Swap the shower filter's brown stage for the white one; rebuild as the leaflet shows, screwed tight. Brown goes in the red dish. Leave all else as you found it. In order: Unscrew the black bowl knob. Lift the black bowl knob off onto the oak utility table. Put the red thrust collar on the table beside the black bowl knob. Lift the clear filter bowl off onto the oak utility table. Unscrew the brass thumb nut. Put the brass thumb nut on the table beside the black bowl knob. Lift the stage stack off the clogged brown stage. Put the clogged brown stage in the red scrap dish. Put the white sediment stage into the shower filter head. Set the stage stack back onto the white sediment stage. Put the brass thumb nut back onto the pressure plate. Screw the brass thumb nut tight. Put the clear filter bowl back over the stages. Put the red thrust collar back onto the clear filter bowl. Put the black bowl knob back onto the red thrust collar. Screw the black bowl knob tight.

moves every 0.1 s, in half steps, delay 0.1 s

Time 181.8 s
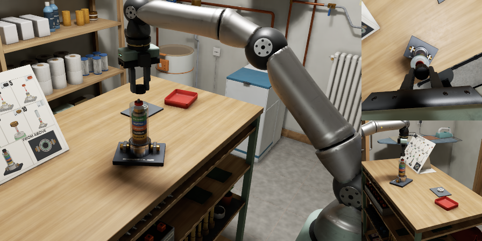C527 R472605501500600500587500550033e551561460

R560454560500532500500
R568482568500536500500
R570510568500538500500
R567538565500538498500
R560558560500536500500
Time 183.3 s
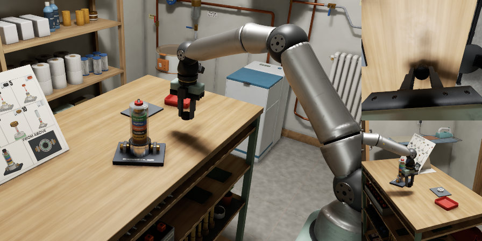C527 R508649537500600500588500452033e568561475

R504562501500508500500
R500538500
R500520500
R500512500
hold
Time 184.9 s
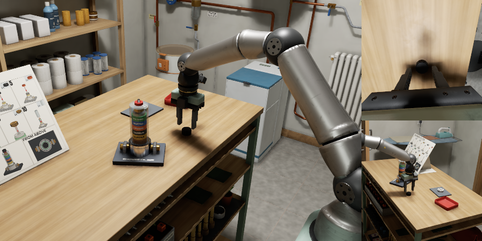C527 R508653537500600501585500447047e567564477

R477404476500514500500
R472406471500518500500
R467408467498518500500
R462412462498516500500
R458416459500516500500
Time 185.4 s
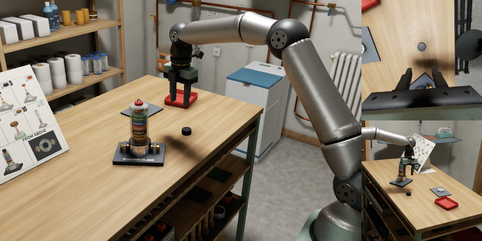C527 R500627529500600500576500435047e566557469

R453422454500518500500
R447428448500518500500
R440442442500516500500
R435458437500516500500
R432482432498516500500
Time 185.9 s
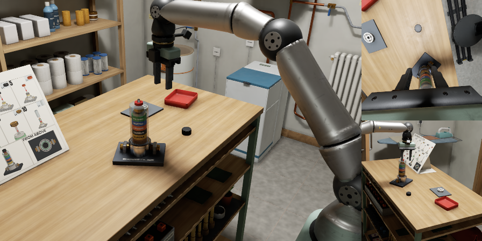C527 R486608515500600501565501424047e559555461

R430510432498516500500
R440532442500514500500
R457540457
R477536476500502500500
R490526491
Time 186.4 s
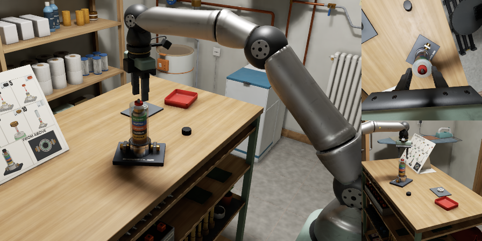C527 R470613499500600500556500417047e550558455

R498516500
R502512500
R500510500
hold
hold
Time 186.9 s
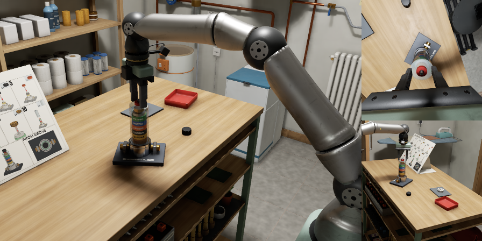C527 R470617499500600500556500417047e549559455

hold
R500500500500502500460
R500500500500502500460
R500500500500500500472
hold
R500486500
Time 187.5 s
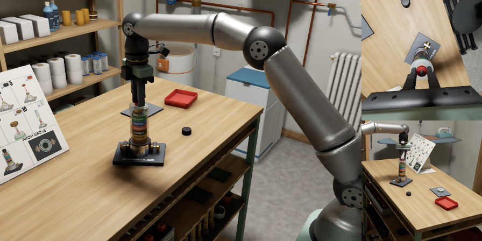C527 R470617499500600500555500416024e549559455

R500460500
R506444510500502502500
R515446524500508500500
R522460544500516500500
R529482558500524500500
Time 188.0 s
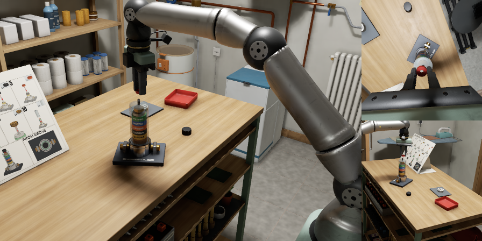C527 R471606501500600500553500415024e549560456

R536504566500532500500
R534526564500534500500
R531544559500534500500
R529556552500534500500
R524564545500534500500
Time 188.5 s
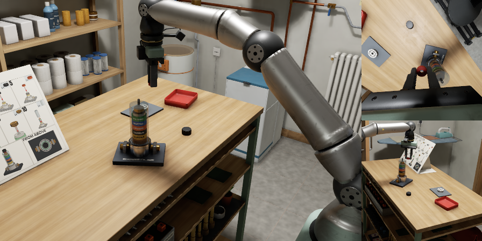C527 R480609518500600500526500403024e551563463

R519568540500534500500
R516572535500534500500
R515574530500534500500
R514576526502534500500
R513576522502534500500
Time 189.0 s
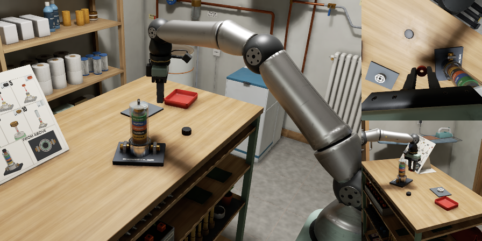C527 R485629529500600500493500400024e552566468

R510578517500534500500
R507580514500534500500
R504580511500528500500
R502578507500520500500
R501568504500512500500
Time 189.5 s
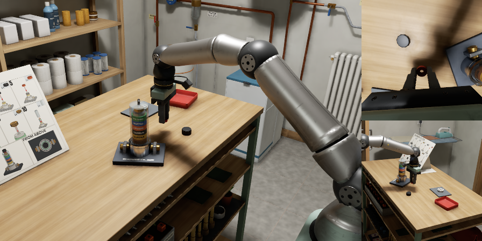C527 R488651534500600500463500407024e550572471

R502546500
R502526500
R500516500
R500512500500502500500
hold
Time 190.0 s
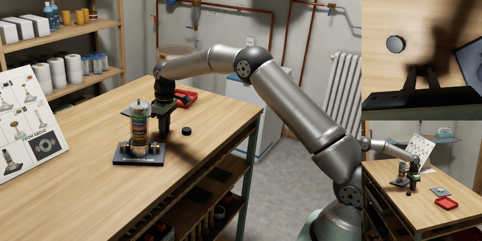C527 R488663534500600500458500409024e548575473

hold
R500500500500500500518
hold
hold
hold
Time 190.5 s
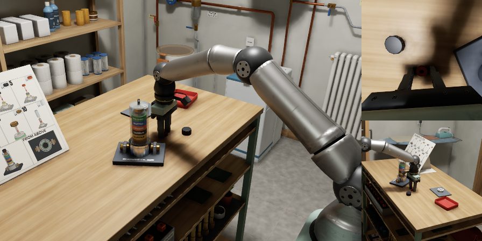C527 R488663534500600500457500410042e548575473

R500498500
R500490500500498500500
R500474500500500500538
R499450498501504502500
R496428493501508504500
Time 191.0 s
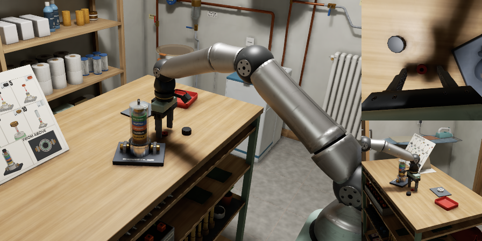C527 R488659534500600500457500410080e548575473

R493412488503512505500
R490406483504518507500
R487404478506522510500
R485404476506522508500
R481408469504522507500
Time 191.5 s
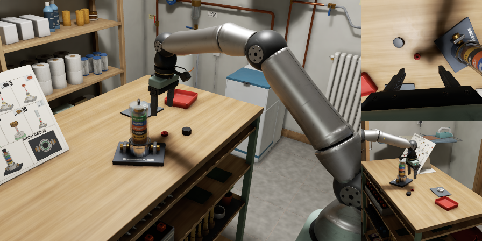C527 R485634530493600505443500418080e553563465

R480410464506522508500
R479414460506520508500
R474420453506520508500
R466432443506522508500
R463450431509522506500
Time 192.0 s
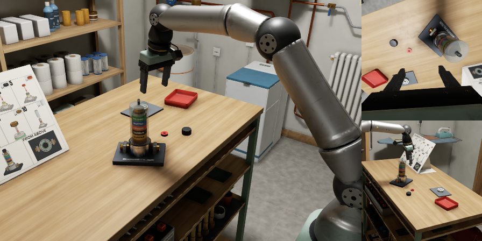C527 R479611518487598513427500431080e555553453

R462488427509520506500
R463520430507518506500
R472542446503514503500
R482550465504508501500
R492558484
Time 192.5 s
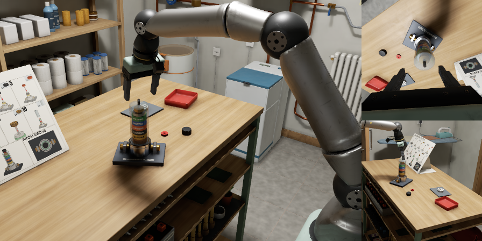C527 R470613501486597521417500444080e555548441

R497560495
R500544500
R500520500
R500506500
hold
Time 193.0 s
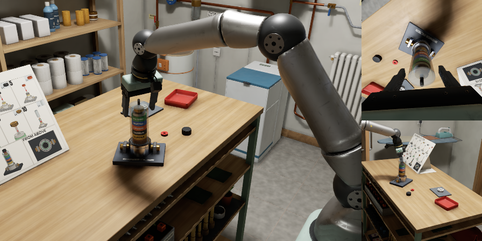C527 R469624499486596522417500445080e553548440

hold
hold
R500500500500500500460
R500500500500500500460
R500500500500500500460
R500500500500500500490
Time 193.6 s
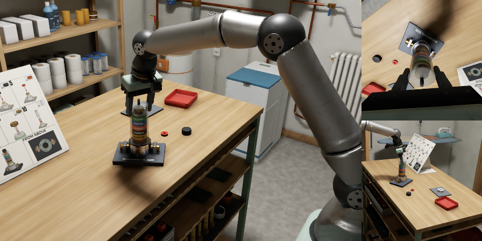C527 R469624499486597522417500445057e553549440

R500492500500500500490
R500480500500500500490
R500458500
R502434500
R502418500
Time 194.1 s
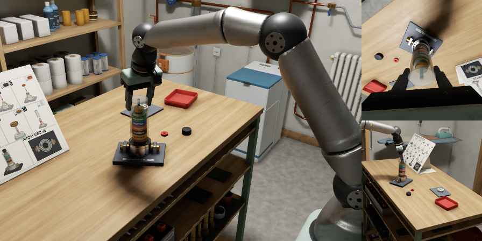C527 R469617499486597522417500445057e554548440

R500416500
R498416500
R500416500
R500416500
R500418500
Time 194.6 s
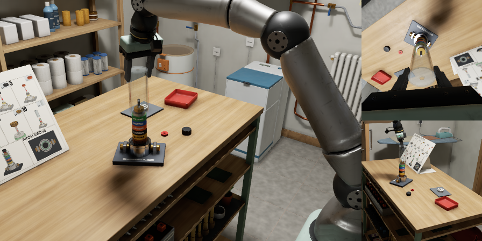C527 R470593499486597522417500445057e555547439

R492422490
R480426473500504502500
R465442450500506500500
R453462431500510500500
R446488417500512500500
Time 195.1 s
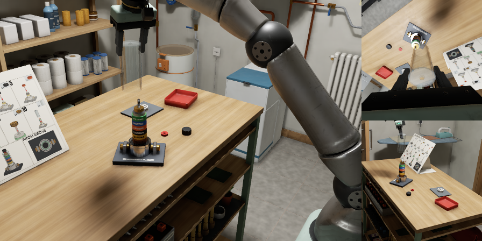C527 R464574491486597522415500448057e547553441

R447512413500514500500
R445532419500514500500
R444548425500512500500
R446562432498512500500
R451570437500512500500
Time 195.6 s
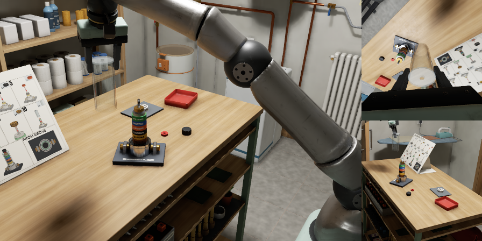C527 R449582469490597524409500459057e536561432

R454578442500514500500
R460582445500514502500
R465586450500512502500
R470588454500512500500
R471592458500512500500
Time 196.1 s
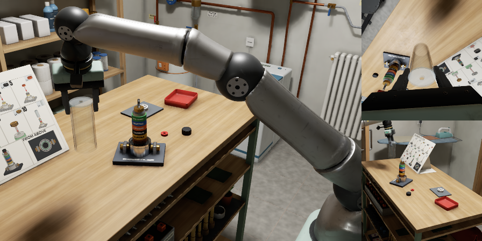C527 R438604454492597525404500471057e530565423

R474596461500514500500
R479592468500512500500
R483590477500506500500
R491574486500502502500
R498548493
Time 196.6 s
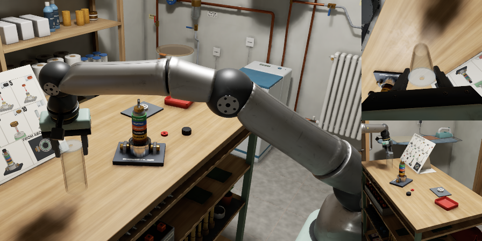C527 R432630445495597526402500480057e525571417

R500524500
R500516500
R500508500
R500502500
R500500500
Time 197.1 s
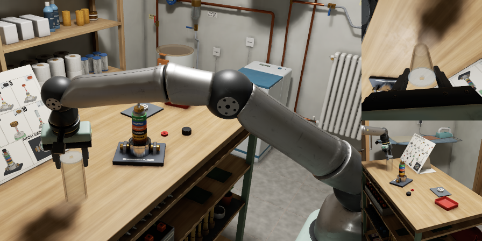C527 R432636444494597526402499480057e525572417

hold
hold
R500500500500502500517
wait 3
R500496500
R500486500
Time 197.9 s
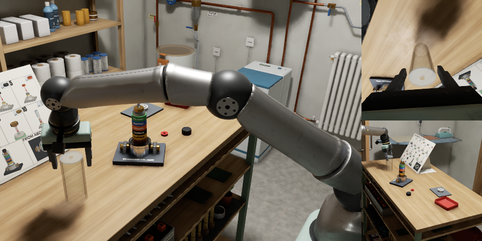C527 R432636444495597526402499481074e524572417

R500472500
R500454500
R506436508499504498476
R514422518497512497500
R523420532494522499500
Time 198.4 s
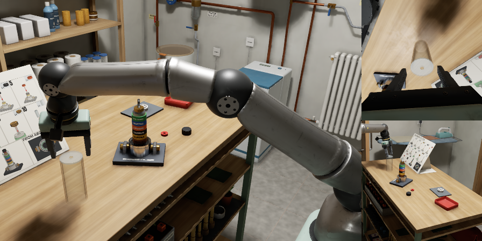C527 R432626445495597525402500482074e525572418

R531428540492530500500
R537438550492534500500
R540446555492534500500
R542454557492534500500
R545462562492534500500
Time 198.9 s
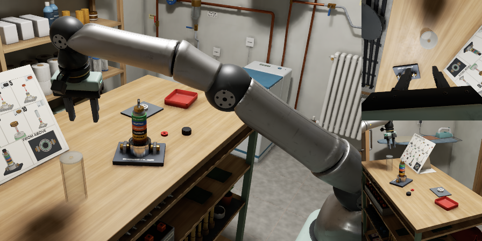C527 R441607457502598519400500510050e526572426

R548470565491534502500
R550478567491536502500
R549490569493536502500
R547502571493534502500
R549510569493534504500
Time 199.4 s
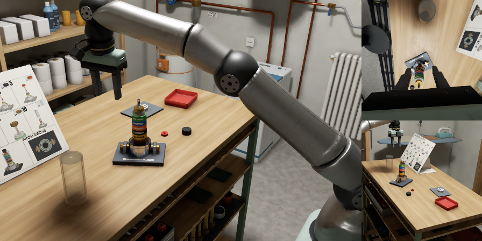C527 R454600475505599510410500543050e532567437

R546522566493534504500
R544534564493534504500
R539548559495534505500
R533558549497530505500
R525568535497522505500
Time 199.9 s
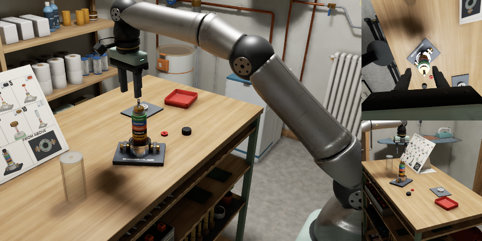C527 R466607493502600502428500570050e540560444

R515562522497512503500
R508542510
R501524502
R500514500
R500510500
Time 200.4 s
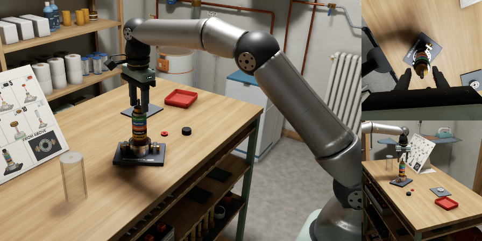C527 R470621499500600500436500577050e542559445

hold
hold
R500500500500500500460
R500500500500502500460
R500500500500502500460
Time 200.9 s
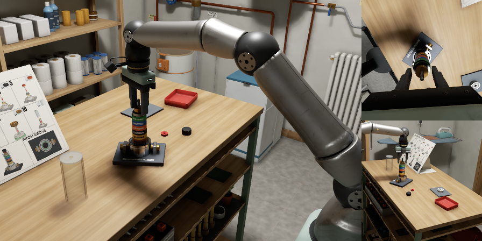C527 R470622499500600500436500577032e542559445

R500500498500500500490
R500500498500496500490
R500500498500478500490
R500500498500452500500
R500500498500422500500
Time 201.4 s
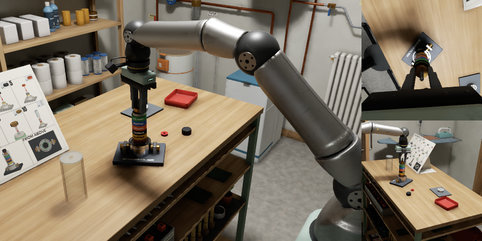C527 R470622499500600500428500569028e543559445

R500500498500400500500
R500500498500390500500
R500500498500390500500
R500500498500390500500
R500500498500390500500
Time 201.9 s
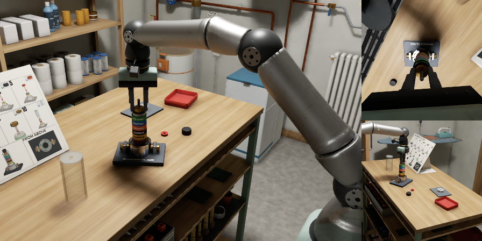C527 R470622499500600500402500481028e545558449

R500500498500390500500
R502500499500390500500
R502500499500390500500
R502500499500390500500
R502500499500390500500
